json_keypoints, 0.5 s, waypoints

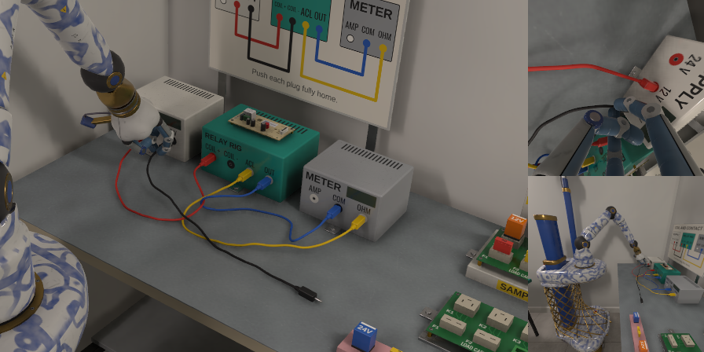R 608 161 45, 53 0 -85, 85 0 53, 13, tips 0 27 107, 6 2 144, -10 2 145. Base. Camera -469 -754 863, 72 45 -53, 55 -83 6
{"arm": {"points": [544.3, 161.6, 146.7, 594.0, 161.3, 36.2, 621.7, 161.1, 53.5], "thumb": [0.0, 26.9, 106.7], "index": [5.9, 1.8, 144.0], "middle": [-9.7, 2.0, 145.3]}, "base": [0.0, 0.0, 0.000]}

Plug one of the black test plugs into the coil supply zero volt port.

{"arm": {"points": [562.4, 161.2, 149.2, 609.6, 160.8, 37.4, 640.5, 160.4, 56.3], "thumb": [0.0, 26.8, 107.1], "index": [-13.2, -0.2, 132.4], "middle": [6.5, -3.2, 136.2]}, "base": [0.0, 0.1, 0.000]}
